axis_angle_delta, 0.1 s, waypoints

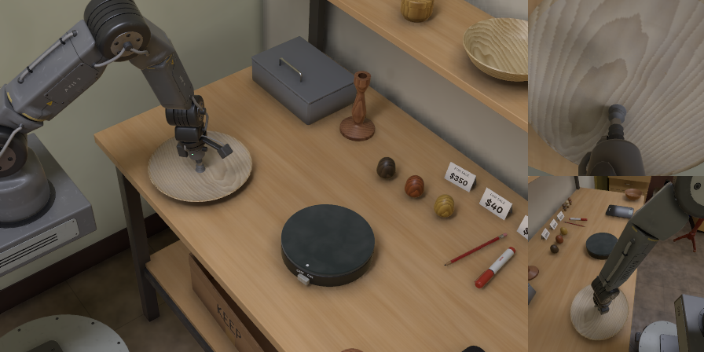R 488 -33 766, 14 -1 -99, -81 -58 -11, 0. Camera -189 -1228 2050, 42 59 -69, 81 -59 -1

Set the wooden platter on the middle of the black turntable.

position: 0.0 -0.5 4.2; rotation: 0.07 -0.89 -0.45 0.3
